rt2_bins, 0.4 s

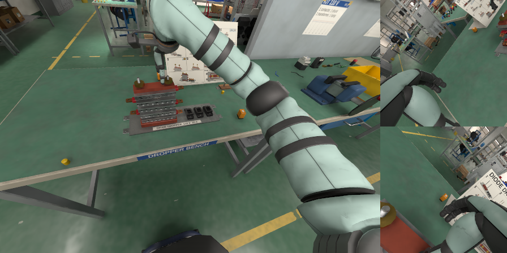R 650 -72 177, -1 0 -100, 100 0 -1, 64, tips 17 -2 104, 20 74 105, 5 75 105. L 468 373 320, 0 0 -100, -98 21 0, 72, tips 12 3 105, 21 -82 105, 5 -82 105. Base. Camera 234 -24 396, 60 -26 -76, -29 -95 9

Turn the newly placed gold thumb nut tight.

0 129 111 128 127 127 128 87 128 131 127 128 128 128 128 128 128 129 128 128 128 128 128 26 128 128 128 128 128 128 128 128 128 128 128 128
